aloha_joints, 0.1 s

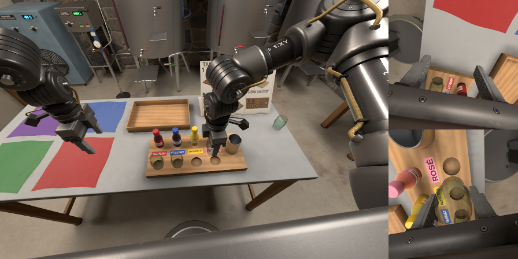R joints 110 15 -112 124 -66 8 106, 416 -115 154, 0 0 -100, -100 0 0, 56. L joints 122 43 -120 123 -72 16 77, 449 300 212, 0 0 -100, 100 0 0, 76. Torso joints 777. Base. Camera 126 -9 617, 63 -7 -77, -12 -99 0
[2.132, 0.746, -2.088, 2.145, -1.255, 0.272, 1.338, 0.69, 1.927, 0.267, -1.959, 2.156, -1.146, 0.135, 1.854, 0.50, 0.777, 0.000, 0.000, 0.000]

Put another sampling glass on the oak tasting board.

[2.131, 0.746, -2.088, 2.145, -1.255, 0.273, 1.338, 0.69, 1.854, 0.160, -1.963, 2.070, -1.138, 0.085, 1.876, 0.46, 0.777, 0.000, 0.000, 0.000]
